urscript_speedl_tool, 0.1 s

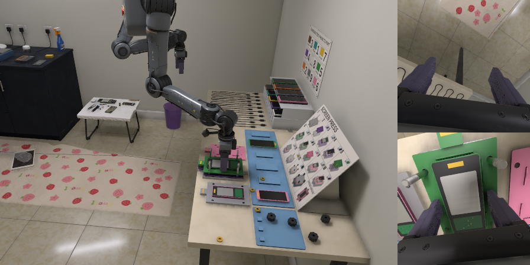R 135 777 1046, 0 100 -1, 8 1 100, 80. L -101 634 1832, 0 100 0, -27 0 96, 94. Base. Camera 828, 2 52 86, 100 -3 0

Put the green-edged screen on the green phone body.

speedl(in_tool([-0.001, 0.003, -0.107, 0.00, 0.00, 0.00]), a=5) # right
rq_move(39) # right
speedl(in_tool([0.000, 0.000, 0.000, 0.00, 0.00, 0.00]), a=5) # left
rq_move(0) # left
set_base([0.000, 0.000, 0.00])
